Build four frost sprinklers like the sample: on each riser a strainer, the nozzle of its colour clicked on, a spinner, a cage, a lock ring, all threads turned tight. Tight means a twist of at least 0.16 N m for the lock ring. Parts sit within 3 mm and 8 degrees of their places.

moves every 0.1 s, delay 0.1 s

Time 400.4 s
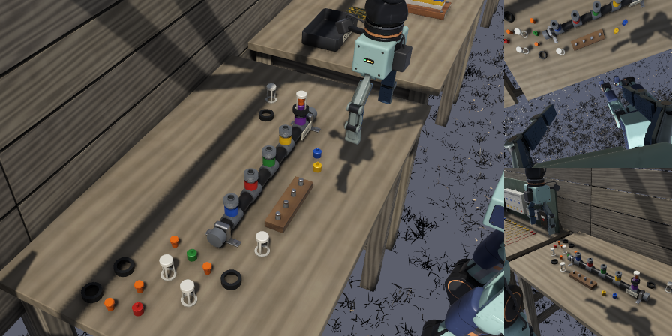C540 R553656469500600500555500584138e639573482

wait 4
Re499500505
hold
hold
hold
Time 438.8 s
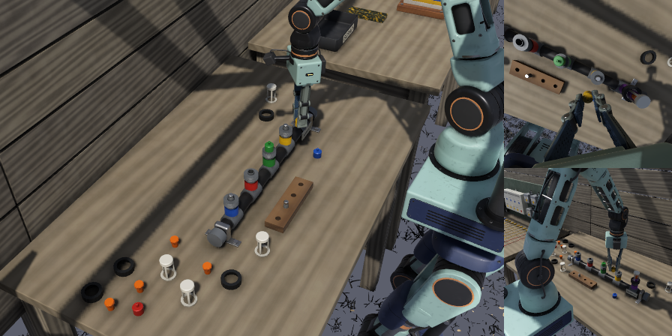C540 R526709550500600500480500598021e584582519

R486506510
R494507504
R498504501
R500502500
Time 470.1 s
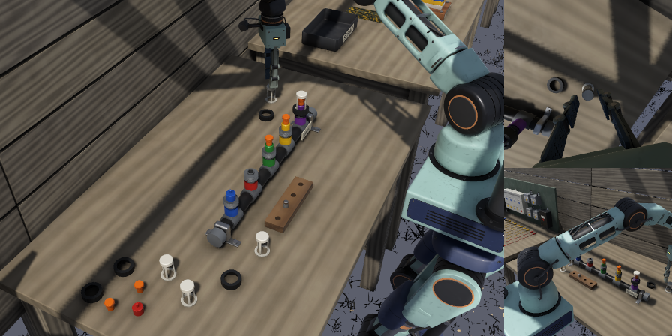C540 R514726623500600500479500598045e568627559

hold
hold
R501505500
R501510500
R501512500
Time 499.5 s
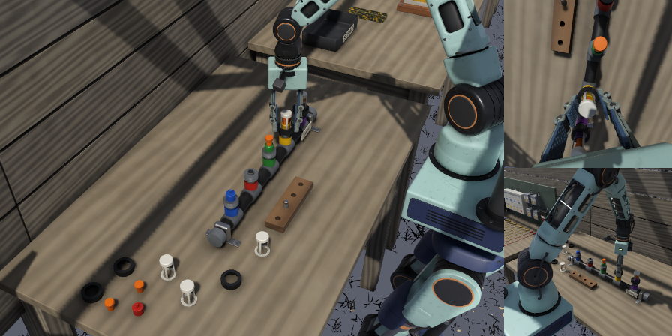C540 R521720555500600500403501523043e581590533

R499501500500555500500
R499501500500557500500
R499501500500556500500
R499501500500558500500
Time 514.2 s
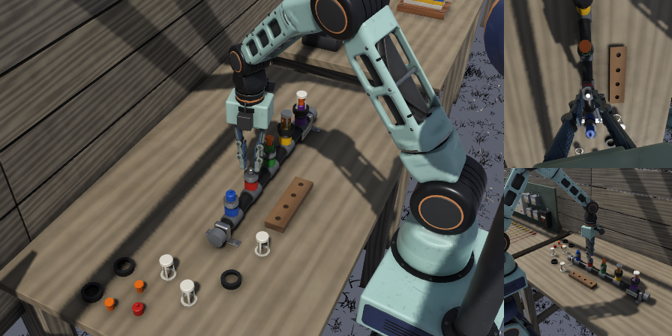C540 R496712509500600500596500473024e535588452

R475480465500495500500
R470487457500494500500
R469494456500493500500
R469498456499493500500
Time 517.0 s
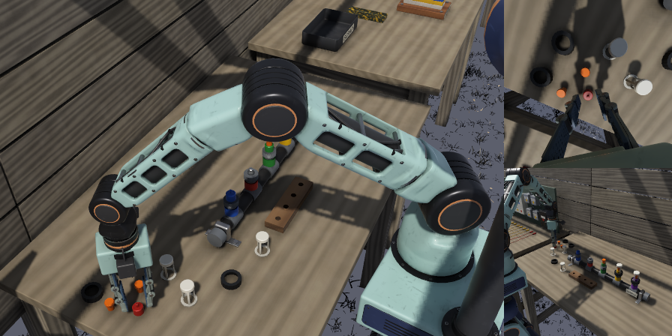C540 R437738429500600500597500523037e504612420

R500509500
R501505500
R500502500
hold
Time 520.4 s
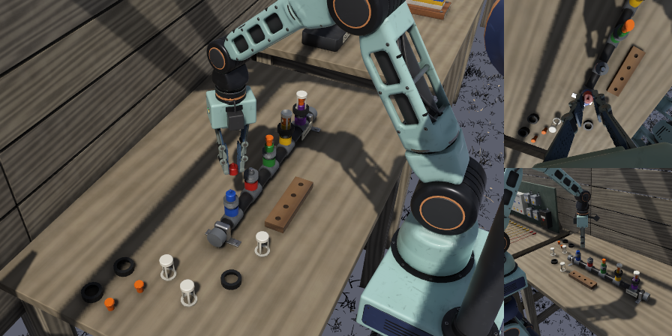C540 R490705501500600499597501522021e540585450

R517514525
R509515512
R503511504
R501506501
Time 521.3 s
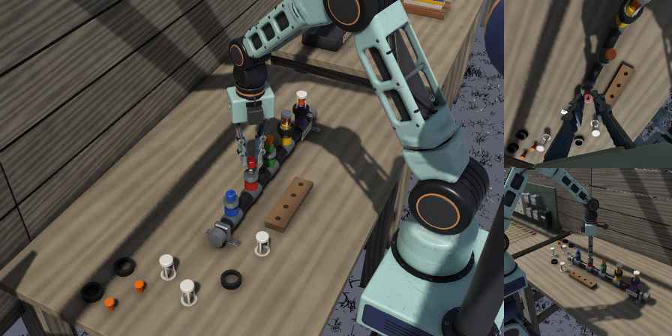C540 R497712511500600500597500522021e539588455

R500508499
R500509500
R500508500
R500507500
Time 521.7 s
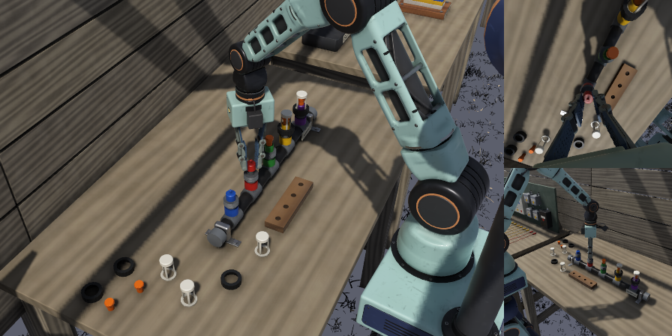C540 R497715510500600500597500522021e538589456

R500506500
R500506500
R500507500
R501509500
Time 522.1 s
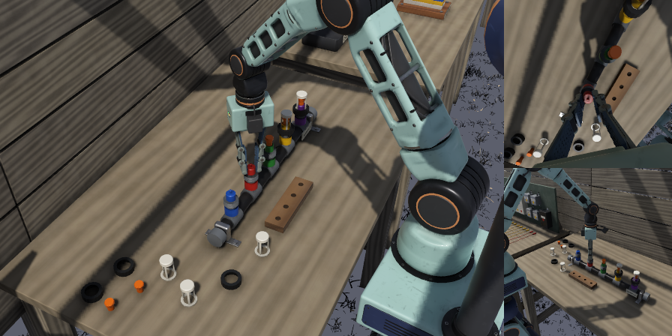C540 R497717510500600500597500522021e537590457

R501513500
R501516499
R501517499
hold
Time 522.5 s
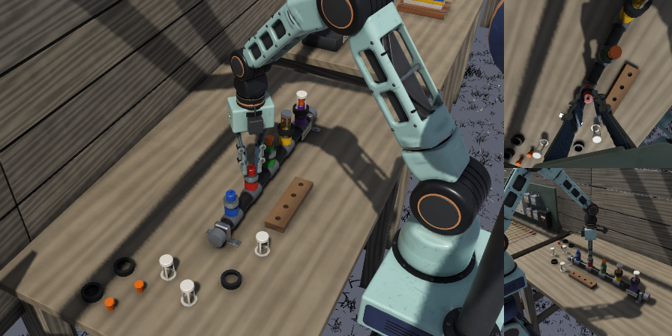C540 R497718510499600501597501522022e536590458

hold
hold
R500511499
R500507500
R500503500
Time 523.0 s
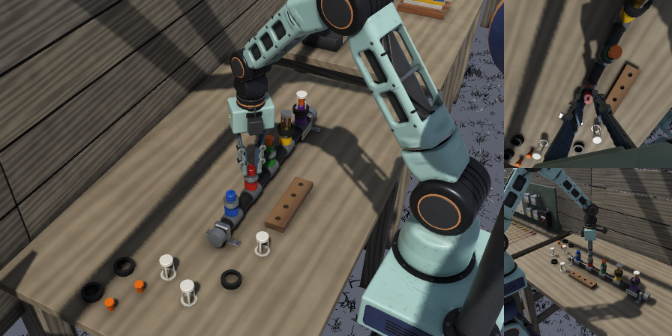C540 R497718510500600500597500522021e536590457

R500499500
hold
R500498500500500500500
hold
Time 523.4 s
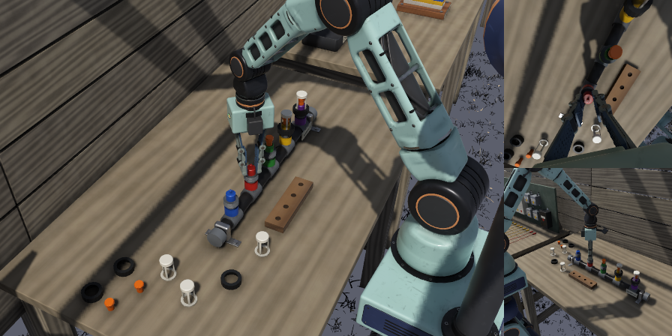C540 R497718510500600500597500522021e537590457

hold
R500500500
hold
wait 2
R500500500500500500512
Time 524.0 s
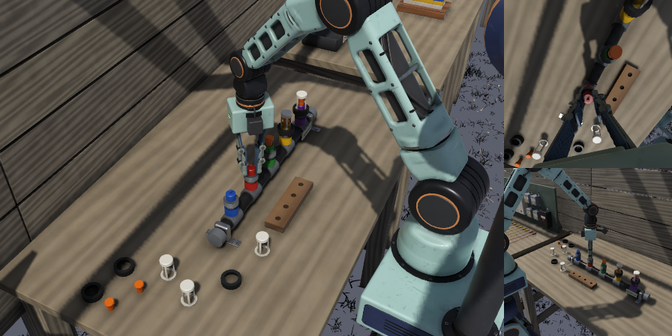C540 R497718510500600500597500522021e537590457

hold
hold
hold
R500496500
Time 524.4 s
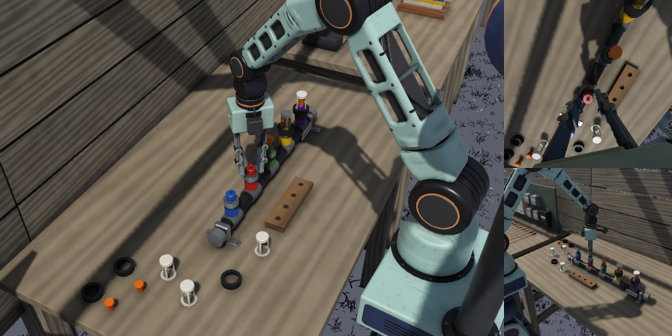C540 R497718510500600500597500522034e537590457

R500485499
R497474496
R489466488500499500500
R479468478
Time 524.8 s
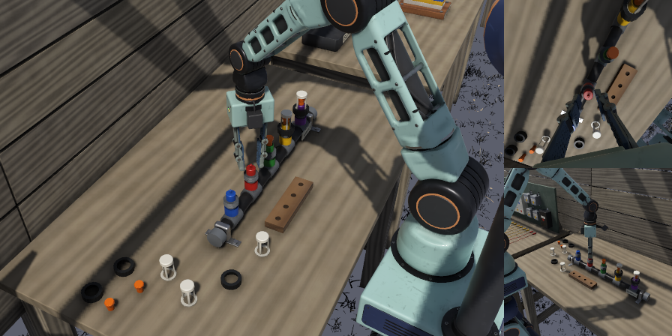C540 R496710509500600500597500523034e540586453

R470479468500499500500
R466491462500498499500
R464498460
R463502459499498500500
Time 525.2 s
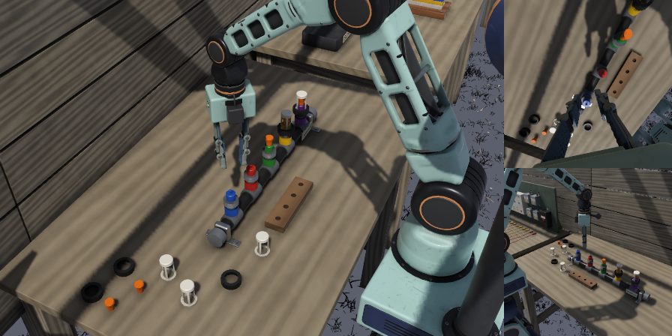C540 R483702495500600501597500525034e538585445

R463506459
R463508461500498501500
R464510461500498501500
R464511460500498500500
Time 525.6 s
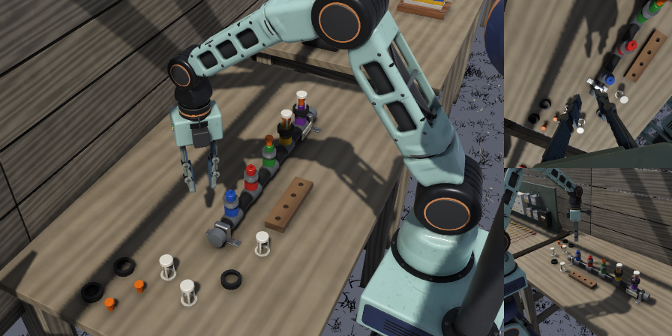C540 R466704478500600500596500528034e529588440

R464513461500498500500
R465514462500498501500
R465516461499498501500
R465517462499498501500
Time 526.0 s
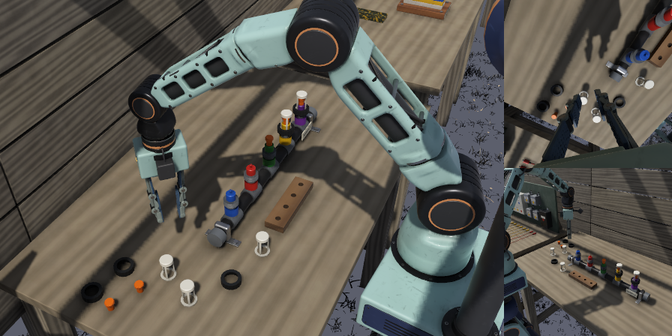C540 R450710461501600501595499530034e519596435

R465519462500498501500
R466520462500498501500
R467521464500498501500
R468524467
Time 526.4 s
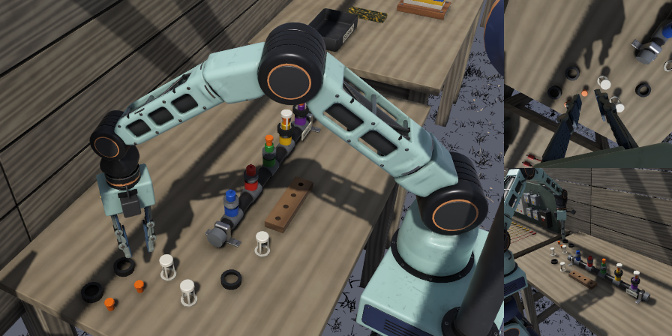C540 R434719444501600500594499533034e508607428

R472528469500499501500
R478528475500499501500
R486523485
R493516494
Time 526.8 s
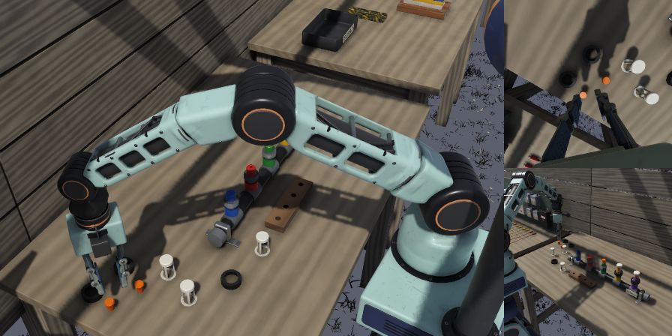C540 R423730432501600501594499535034e499620424

R498509498
R500504500
hold
R500500501
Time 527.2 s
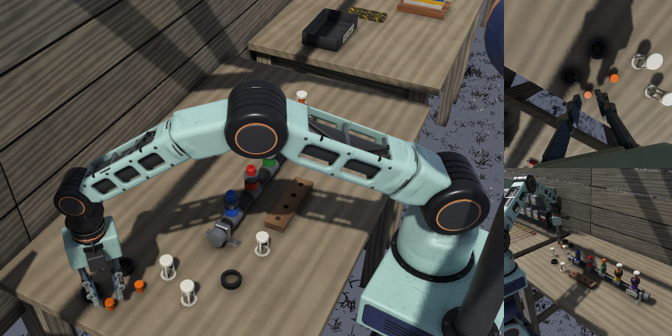C540 R422734432500600500594500535034e499621424

hold
hold
R500505500
R500510500
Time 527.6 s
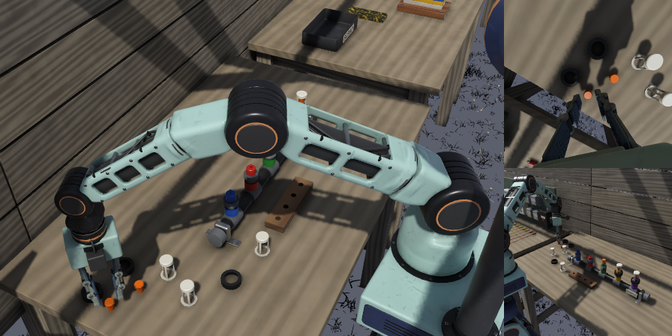C540 R422735432500600500594500535034e498622424

R500513500
R500512500
R500508500499499500500
hold
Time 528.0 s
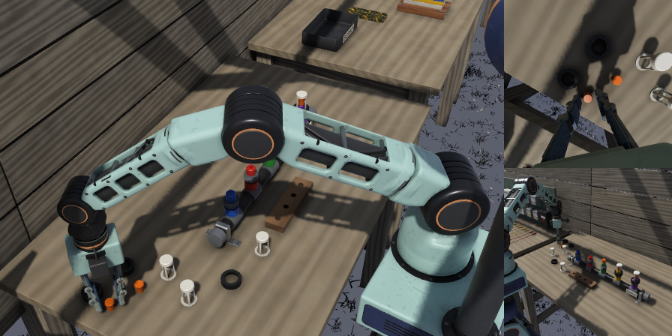C540 R422740432500600500594500535034e497625424

R500501500500500500500
hold
R500500500500500500484
hold
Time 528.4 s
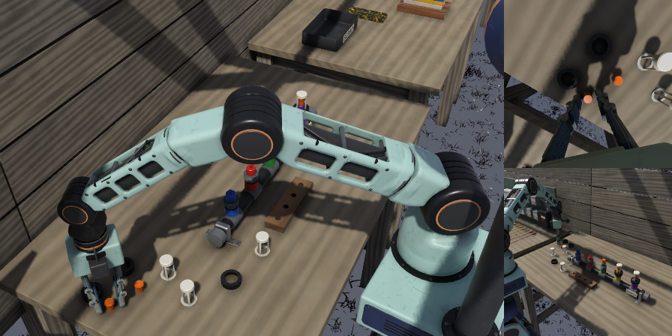C540 R422740432500600500594500535032e497625424

R500500500
hold
hold
hold
R500500500500500500497
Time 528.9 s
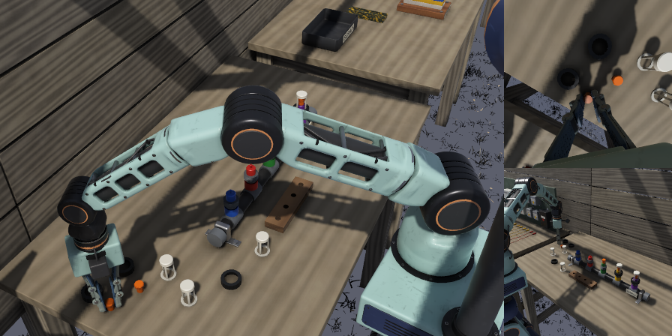C540 R422740432500600500594500535020e497625424

hold
hold
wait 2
R501490501
R504480504
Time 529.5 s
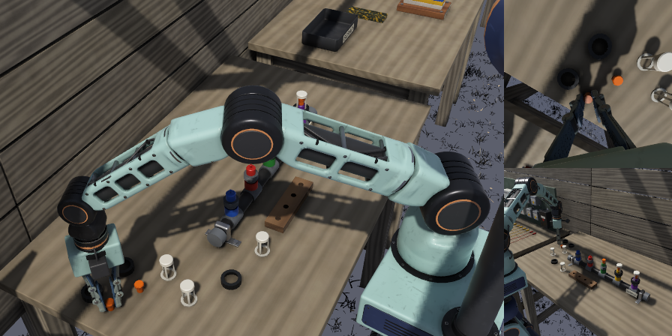C540 R422738432500600500594500535019e497624424

R512470513
R520467522
R526468529
R529473532
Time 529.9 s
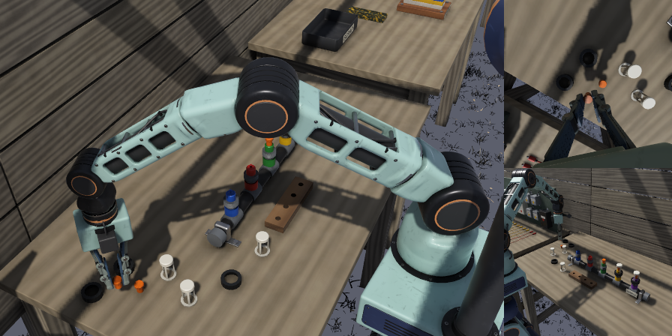C540 R430725440499600500594501535019e505610428

R531476535
R532479535
R533482536
R534484537
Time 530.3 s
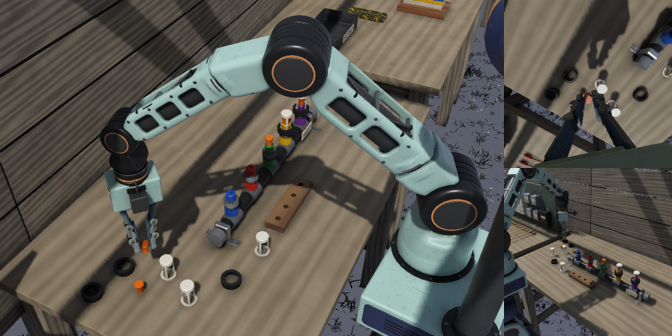C540 R445715455499600500594501535019e516598434

R533486536
R533486537
R534487538
R534489538501500499500
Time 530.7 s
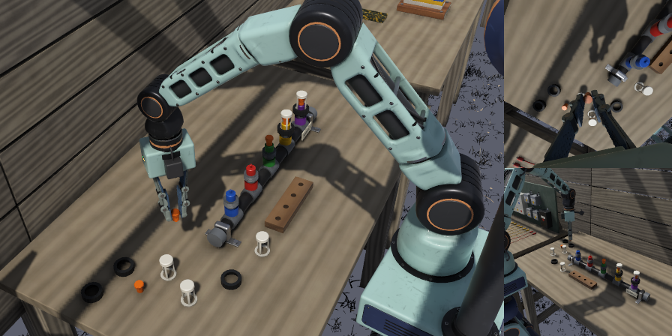C540 R460709471499600499594501535019e527590440

R534490538
R534491538
R534492537
R535493539
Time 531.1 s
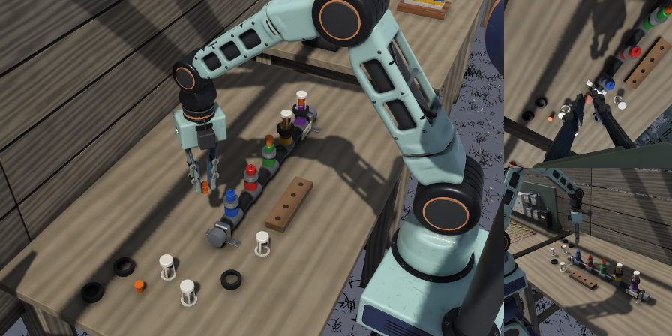C540 R475705487500600500594500535019e535586445

R536495539
R535497538
R533500536
R528503531
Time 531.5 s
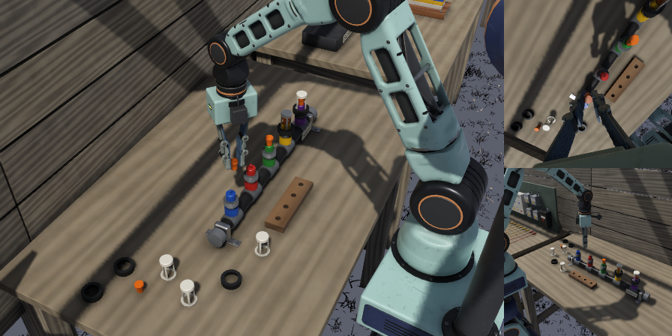C540 R491704504500600500594500535019e541585451

R520507522
R512510514
R505508506
R501505502
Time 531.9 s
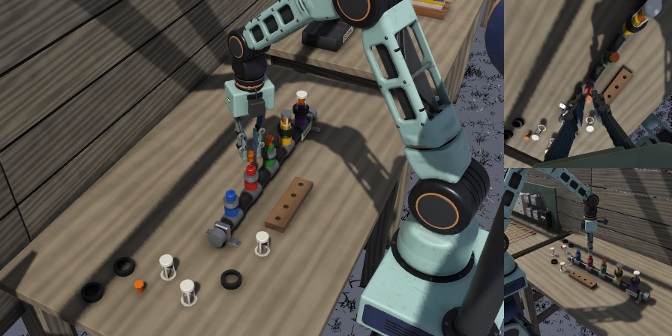C540 R497707510500600500594500535019e542586455

hold
R500500499
hold
hold
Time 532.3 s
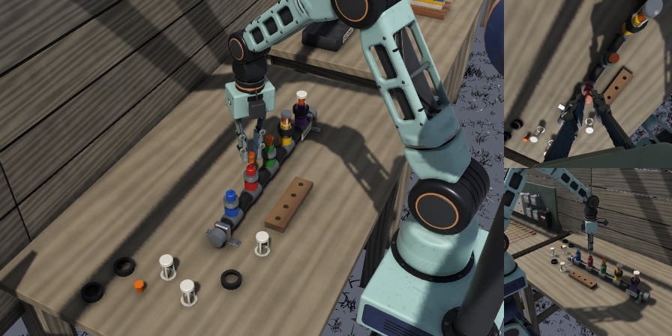C540 R497707510500600500594500535019e542586455

R499502500
R499505501
R499507501
R500508500
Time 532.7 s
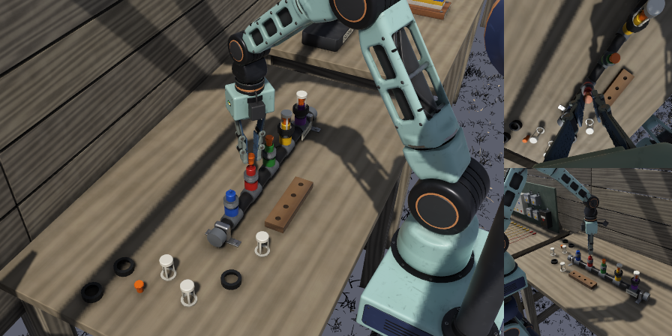C540 R497709511500600500594500535019e541587455

R500508500
R500507500
R500505500
R500503500
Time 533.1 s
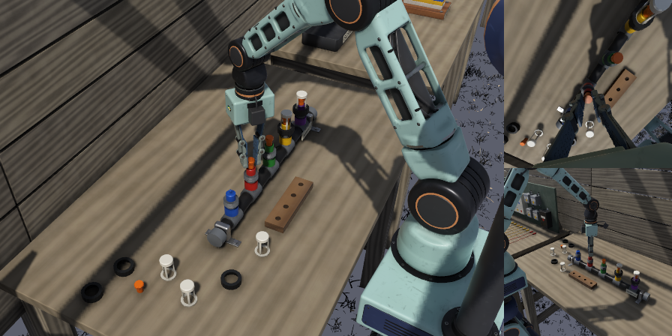C540 R497712510500600500594500535019e540588456

hold
hold
R500500500
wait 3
R500500500500500500511
hold
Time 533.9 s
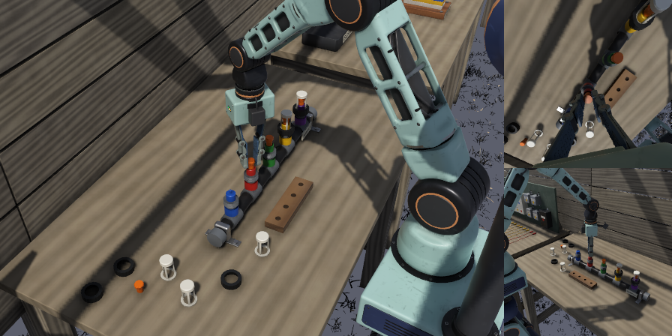C540 R497712510500600500594500535020e540588456

hold
hold
R500497500
R500488500
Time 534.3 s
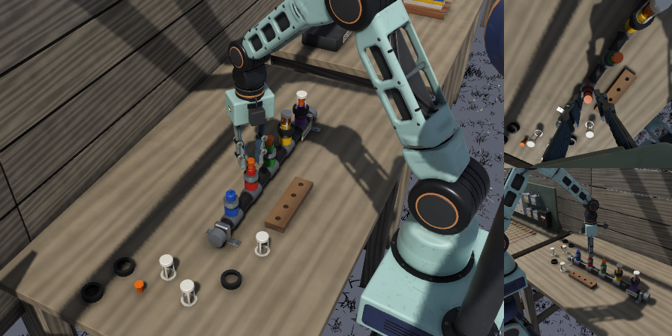C540 R497712510500600500594500535031e540587456

R495482495500500500504
R485483482
R475489470500499500500
R469493464500498500500
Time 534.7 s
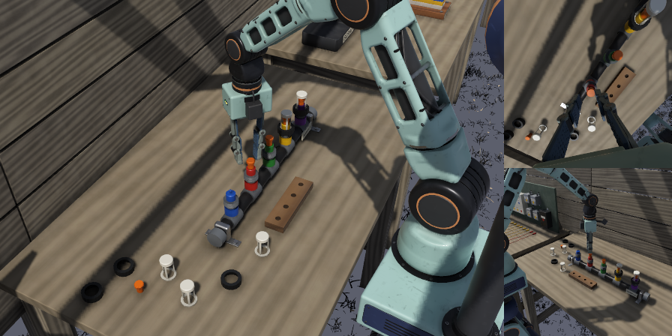C540 R493705505500600500594500535035e541585451

R467497462500498500500
R466500461500498500500
R466502460499498500500
R466503460499498500500
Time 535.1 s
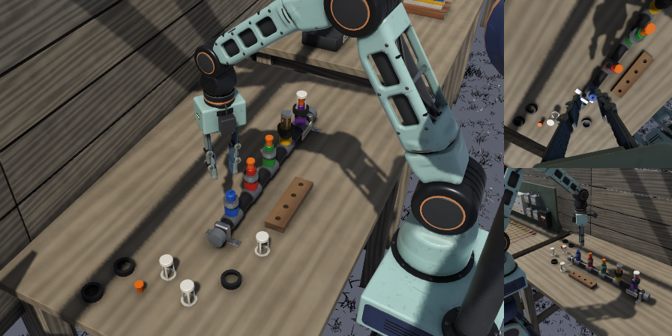C540 R478704489500600500592500538035e536586445

R466504460500498500500
R466506461500498500500
R466509461500497501500
R466511461500497501500
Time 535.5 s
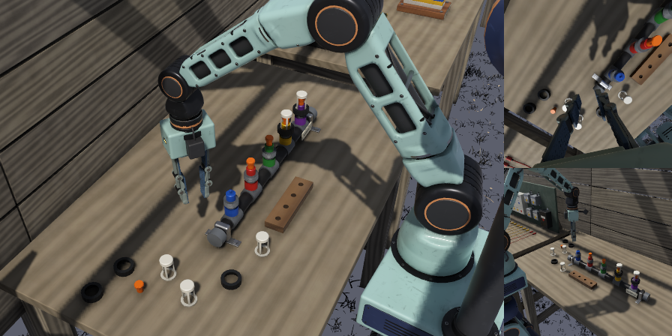C540 R462707472501600500591499541035e528590439

R468513462
R468516463499498500500
R469520464
R471525467500498501500
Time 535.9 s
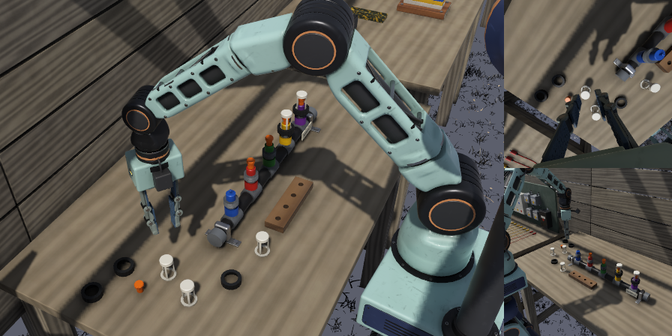C540 R447713456501600500590499544035e517597434

R473531470500498501500
R480535477500498501500
R487534485
R493527492
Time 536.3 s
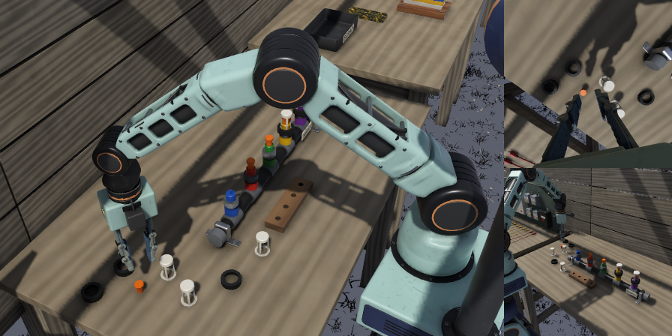C540 R437727444501600500588499547035e507608430

R497518497
R499509500
R501504500
hold
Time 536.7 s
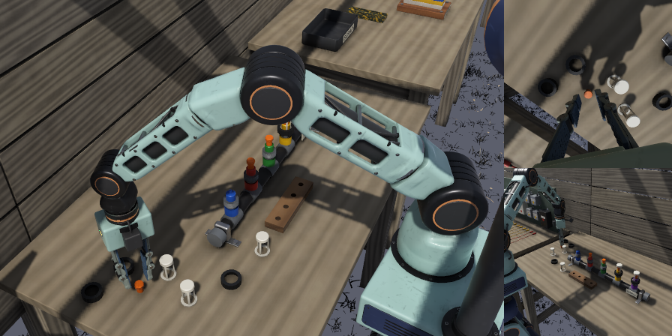C540 R436734443500600500588500547035e505611430

hold
R499505501
R500510501
R500512500
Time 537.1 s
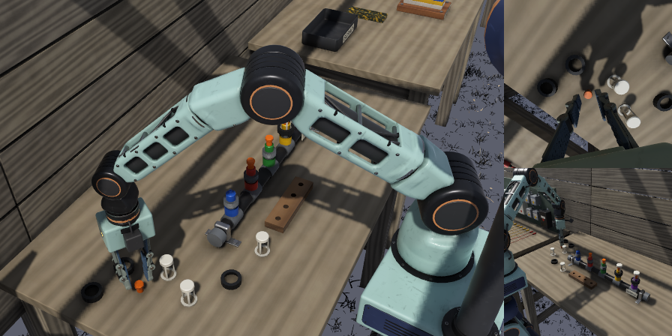C540 R436736443500600500588500547035e504612431

R500511500
R500508500
R500504500
hold
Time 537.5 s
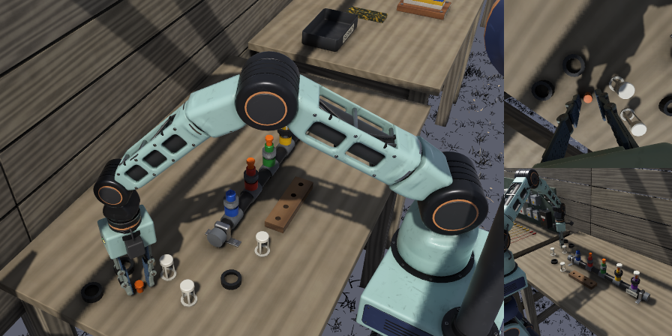C540 R436740443500600500588500547035e503614431

hold
R500500500500500500483
hold
hold
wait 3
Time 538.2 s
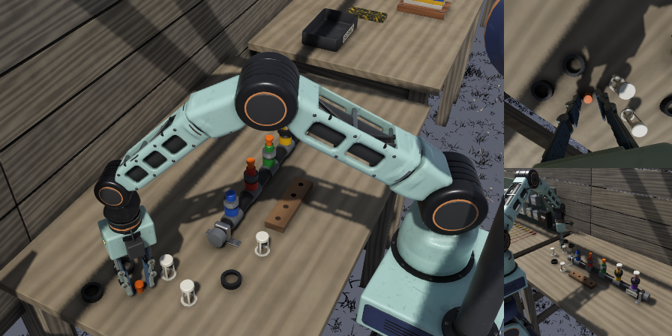C540 R436740443500600500588500547028e503614431

hold
hold
hold
R500500500500500500497
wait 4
R500490500
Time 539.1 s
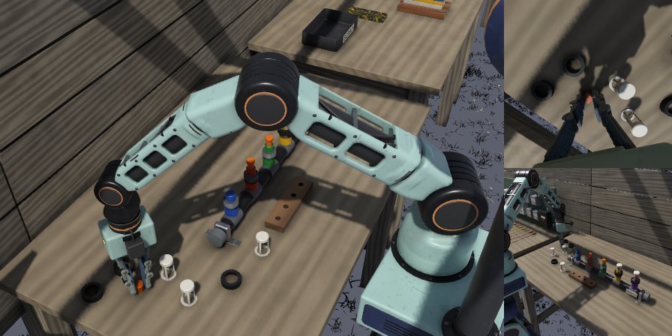C540 R436740443500600500588500547020e503614431

R502478502
R507466507
R513459512
R519458518
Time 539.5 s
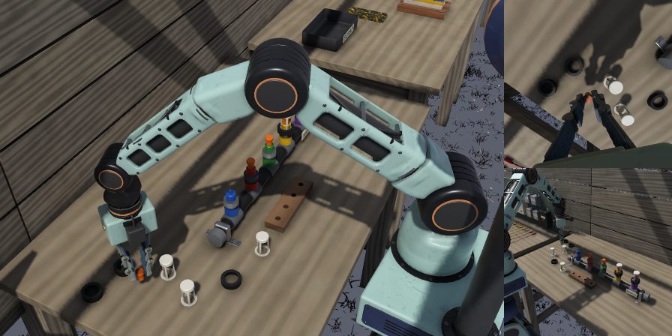C540 R439726446499600500588500547020e509605431

R524462523
R528467529
R531472531
R533477532
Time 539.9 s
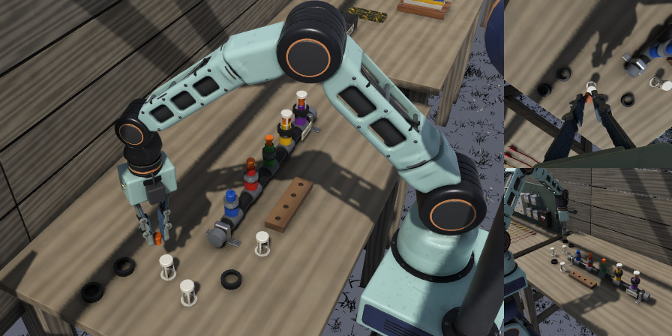C540 R451711457499600500588501547020e522593435

R534480533
R535484535
R536487536
R537491536
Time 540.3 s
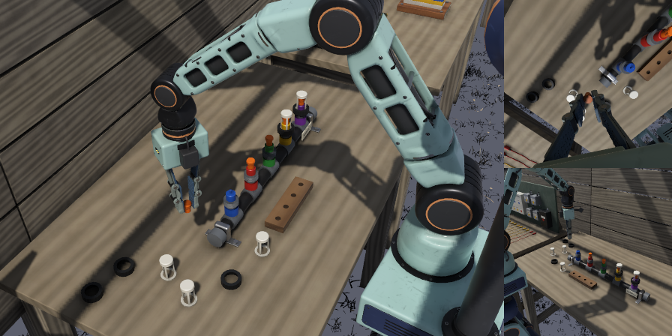C540 R467704472499600500588501547020e534586440

R536494535
R534500533
R530505529
R521510521
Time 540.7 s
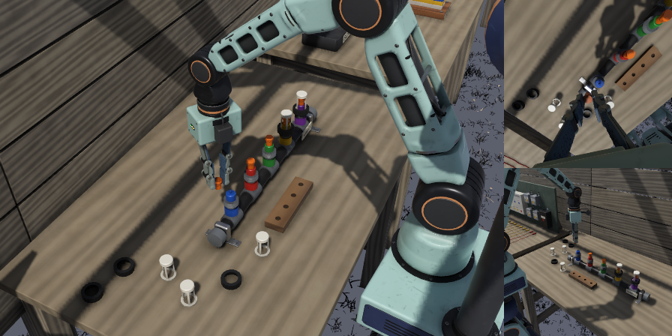C540 R482703486500600500588501547020e541583444

R511511511
R505509504
R501505501
hold
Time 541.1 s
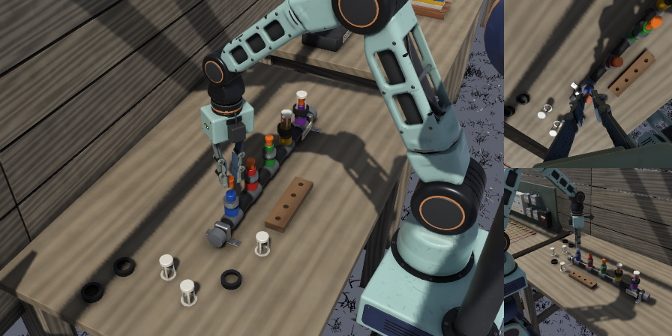C540 R485707489500600500588500547020e540584446

hold
hold
R500503500
R500506500
R500508500
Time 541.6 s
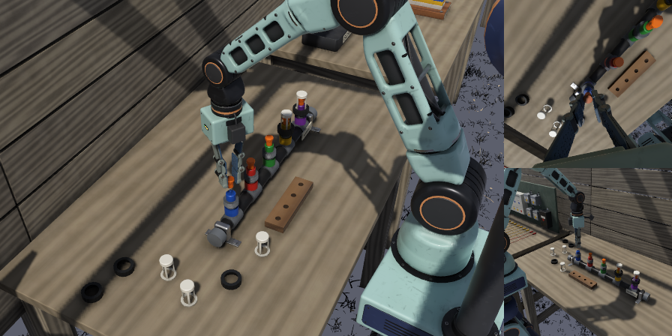C540 R485708489500600500588500547020e540584446

R500508500
R500507500
R500507500
R500505500
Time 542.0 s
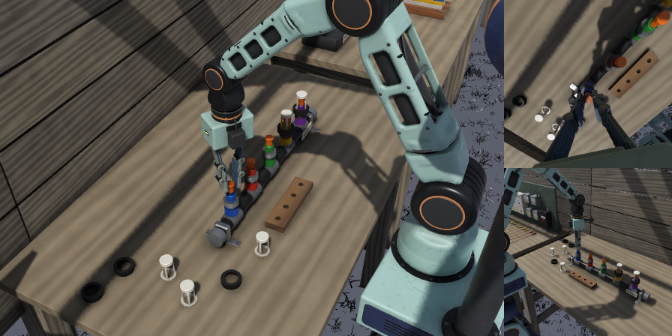C540 R485711489500600500588500547020e538585447

R500504500
hold
hold
R500500500
